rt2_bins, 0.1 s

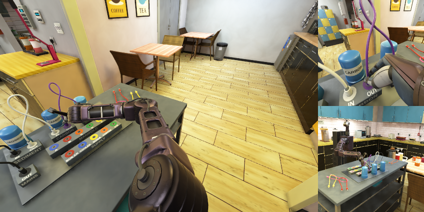R 606 -434 73, 67 23 -70, 34 -94 1, 0, tips 15 32 104, 13 48 106, 6 38 53, -8 35 47, -18 35 43. Base. Head -78 37. Camera 68 -88 506, 16 -78 -60, -98 -20 0

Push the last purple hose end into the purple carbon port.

0 128 128 128 128 128 128 255 127 117 131 126 139 131 128 127 131 128 127 131 129 127 130 128 128 128 128 128
